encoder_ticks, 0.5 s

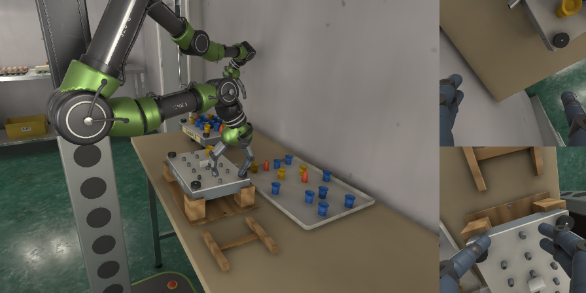R joints -9 -40 136 -12 -69 -155, 243 -205 141, -17 5 -98, -95 24 18, 64, tips 0 -38 146, 12 42 146, -12 44 147. L joints 16 48 40 -35 -109 -62, 647 450 193, 0 0 -100, -77 64 1, 126, tips 0 75 145, 12 -74 147, -12 -74 147. Torso joints 797. Base. Camera -156 -851 535, 46 80 -38, 87 -49 1
1944,1596,3591,1912,1268,286,64,0,-38,146,12,42,146,-12,44,147,2234,2598,2498,1652,806,1347,126,0,75,145,12,-74,147,-12,-74,147,797,0,0,2048

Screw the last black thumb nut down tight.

1914,1629,3564,1906,1314,262,37,0,-26,145,12,28,146,-12,29,146,2234,2598,2498,1652,806,1347,126,0,75,145,12,-74,147,-12,-74,147,797,0,0,2048
